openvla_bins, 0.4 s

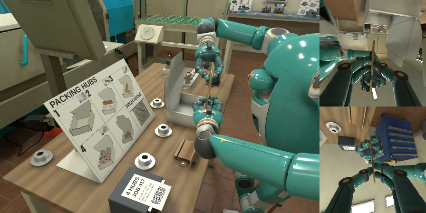R 172 -99 720, -5 86 -51, 100 2 -7, 0, tips 0 -6 145, 12 8 147, -12 9 147. L 168 -19 741, 18 -51 84, -98 -11 15, 2, tips 0 9 146, 12 -9 147, -12 -10 147. Base. Camera 1422, 1 -85 -52

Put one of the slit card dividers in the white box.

128 128 128 128 128 128 0 128 128 128 128 128 128 128 128 128 128 128 128 128 128 128 36 128 135 128 128 122 128 128 122 128 128 128 128
